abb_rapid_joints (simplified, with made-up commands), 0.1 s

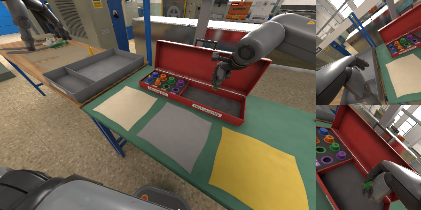R joints 89 72 -67 98 -102 75 -131, 595 -139 135, -1 0 -100, 100 0 -1, 15, tips 17 30 123, 25 58 124, 6 65 125, -14 43 56. L joints -22 97 70 109 102 -98 23, 413 445 323, 0 0 -100, -100 0 0, 96, tips 17 13 122, 29 -106 123, 6 -107 125, -18 -107 121. Torso joints 461. Base. Head 14 46. Camera 129 20 417, 68 17 -72, 25 -97 0
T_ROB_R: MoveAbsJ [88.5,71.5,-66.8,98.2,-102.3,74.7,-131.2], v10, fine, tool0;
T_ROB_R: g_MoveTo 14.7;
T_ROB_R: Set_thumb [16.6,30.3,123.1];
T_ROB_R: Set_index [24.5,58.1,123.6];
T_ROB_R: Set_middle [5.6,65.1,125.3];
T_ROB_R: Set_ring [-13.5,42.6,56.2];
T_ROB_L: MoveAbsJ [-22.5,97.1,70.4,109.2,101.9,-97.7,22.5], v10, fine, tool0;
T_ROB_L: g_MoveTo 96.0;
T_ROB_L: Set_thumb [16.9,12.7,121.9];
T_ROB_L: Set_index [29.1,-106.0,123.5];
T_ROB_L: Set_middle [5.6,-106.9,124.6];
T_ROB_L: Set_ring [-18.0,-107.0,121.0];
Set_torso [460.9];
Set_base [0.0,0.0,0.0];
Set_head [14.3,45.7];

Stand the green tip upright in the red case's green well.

T_ROB_R: MoveAbsJ [90.1,62.7,-67.0,93.1,-103.5,73.8,-133.0], v400, fine, tool0;
T_ROB_R: g_MoveTo 0.1;
T_ROB_R: Set_thumb [18.0,49.0,117.2];
T_ROB_R: Set_index [24.6,52.7,121.6];
T_ROB_R: Set_middle [5.6,51.9,120.1];
T_ROB_R: Set_ring [-13.4,42.6,56.1];
T_ROB_L: MoveAbsJ [-22.4,97.1,70.4,109.2,101.9,-97.8,22.5], v10, fine, tool0;
